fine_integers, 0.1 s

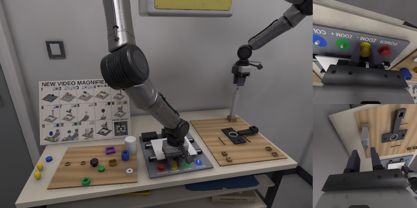R 184 -438 254, 0 0 -100, -100 9 0, 30. L -123 51 36, 0 1 -100, 3 100 1, 25. Base. Camera -713 288 584, 88 -24 -41, -25 -97 1
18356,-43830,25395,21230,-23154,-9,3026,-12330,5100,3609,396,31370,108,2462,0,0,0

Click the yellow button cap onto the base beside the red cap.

18319,-43825,25399,21230,-23153,-17,3026,-12335,5091,2497,383,31378,92,1633,-3,1,-2
